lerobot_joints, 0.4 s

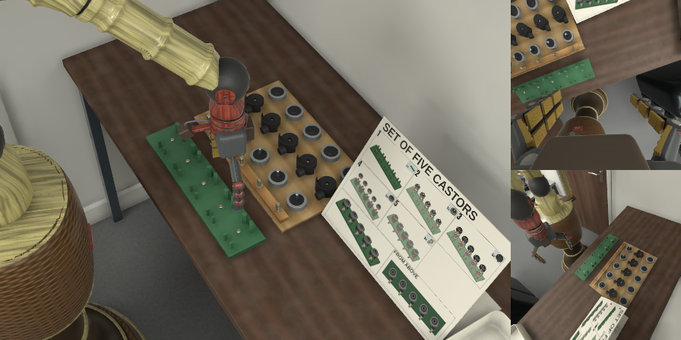R joints 14 4 23 104 0 49 -14, 515 -122 293, 0 0 -100, 0 -100 0, 132. Torso joints 257. Base. Camera 347 -1076 1491, 14 62 -77, 97 -23 -1
{"j1.pos": 14.2, "j2.pos": 4.3, "j3.pos": 22.7, "j4.pos": 103.7, "j5.pos": 0.0, "j6.pos": 49.3, "j7.pos": -14.2, "grip.pos": 100, "t1.pos": 256.8, "forward.pos": 0.0, "left.pos": 0.0, "turn_left.pos": 0.0}

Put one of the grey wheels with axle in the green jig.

{"j1.pos": 14.4, "j2.pos": 3.4, "j3.pos": 22.7, "j4.pos": 104.5, "j5.pos": 0.1, "j6.pos": 49.1, "j7.pos": -14.4, "grip.pos": 100, "t1.pos": 256.8, "forward.pos": 33.3, "left.pos": -5.3, "turn_left.pos": 0.0}
